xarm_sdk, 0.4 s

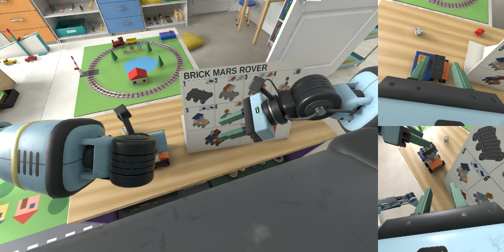R 379 -187 185, 30 67 -68, 91 -42 -1, 41. L 436 29 151, 65 -3 -76, -5 -100 0, 53. Base. Camera 181 -22 544, 54 -17 -82, -30 -95 0
right.set_servo_cartesian([378.7, -187.5, 185.4, -179.2, -47.2, 64.7])
right.set_gripper_position(320)
left.set_servo_cartesian([435.5, 28.8, 151.2, 179.8, -40.4, -2.5])
left.set_gripper_position(410)
base.move(0.0, 0.0, 0.0)

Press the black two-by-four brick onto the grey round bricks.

right.set_servo_cartesian([378.7, -187.6, 185.4, -179.2, -47.2, 64.7])
left.set_servo_cartesian([435.7, 29.2, 141.9, 179.6, -40.5, -2.4])
base.move(0.0, -0.2, 0.0)
